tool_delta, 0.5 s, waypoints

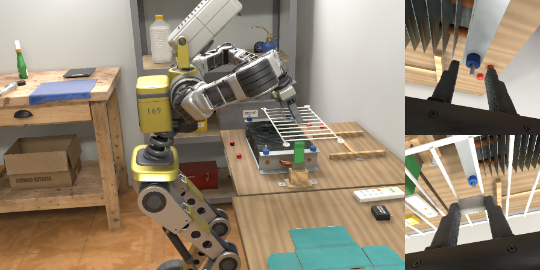R 286 463 1336, 44 90 3, -6 0 100, 34. L 320 554 1683, 48 88 3, -6 0 100, 37. Base. Camera 654, -2 36 93, 100 5 0

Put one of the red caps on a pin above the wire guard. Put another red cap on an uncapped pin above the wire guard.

R512580496500500500490 L470532476500520500500 B500500500
